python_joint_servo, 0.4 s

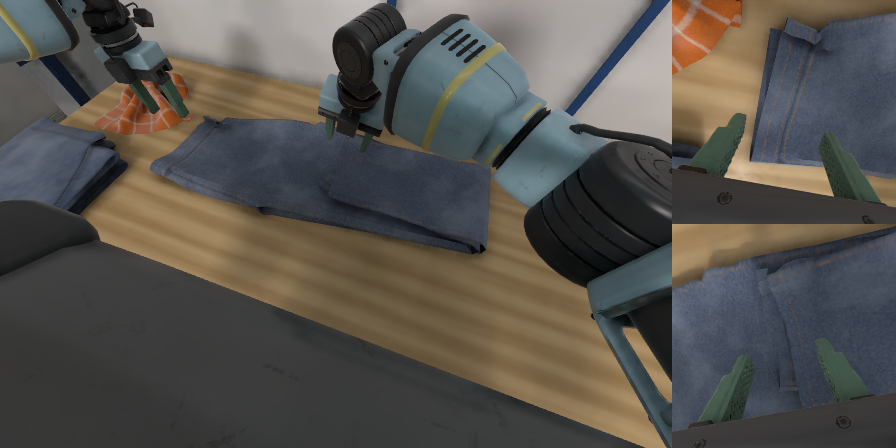R joints 111 -13 -80 52 70 -78 63, 598 150 899, 24 19 -95, 3 -98 -19, 59. L joints 125 64 -100 67 -79 87 2, 547 531 909, 0 -12 -99, 0 -99 12, 70. Torso joints 385. Base. Head 20 58. Camera 187 24 1273, 50 18 -85, 34 -94 0
right.servo_j([1.942, -0.221, -1.400, 0.901, 1.218, -1.368, 1.106])
right.gripper.move(0.059)
left.servo_j([2.181, 1.119, -1.750, 1.168, -1.374, 1.512, 0.037])
left.gripper.move(0.070)
torso.move(0.385)
base.move(0.000, 0.000, 0.000)
head.move(0.349, 1.012)

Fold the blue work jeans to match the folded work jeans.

right.servo_j([1.960, -0.067, -1.366, 1.151, 1.241, -1.485, 1.181])
left.servo_j([2.162, 1.115, -1.750, 1.164, -1.374, 1.492, 0.034])
head.move(0.347, 1.010)
